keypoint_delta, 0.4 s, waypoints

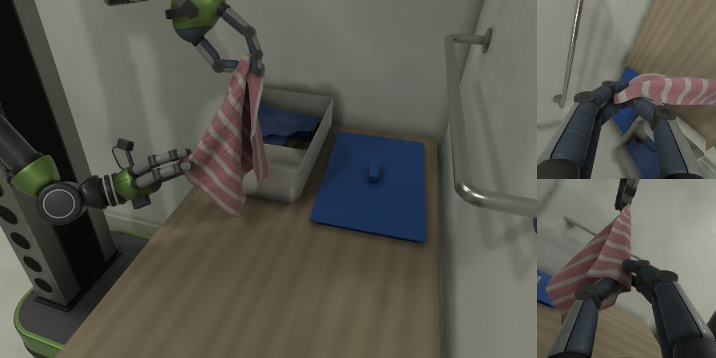R -144 371 569, 86 -48 -14, -41 -53 -74, 0, tips 0 -3 145, 12 3 146, -12 3 147. L -28 223 610, 70 67 -24, -71 70 -12, 0, tips 0 -3 142, 12 -6 147, -12 2 143. Base. Camera 574, 0 58 81, 100 1 0

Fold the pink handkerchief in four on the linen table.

Rt500533475i500474484m500471482 Lt500473480i500529482m500518488 B500500500
